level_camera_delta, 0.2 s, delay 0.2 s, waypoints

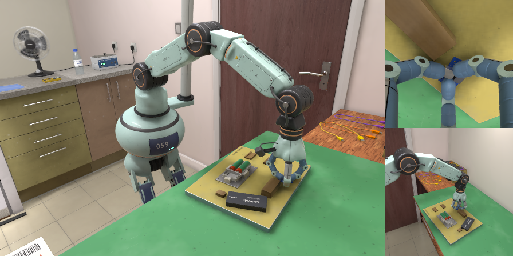R 257 469 656, 0 100 0, 30 0 95, 12, tips 0 -14 132, 13 6 132, -12 6 133. Camera 487, -2 40 92, 100 5 0

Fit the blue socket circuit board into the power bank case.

R499494500499501499488t500501499i495498497m505498497
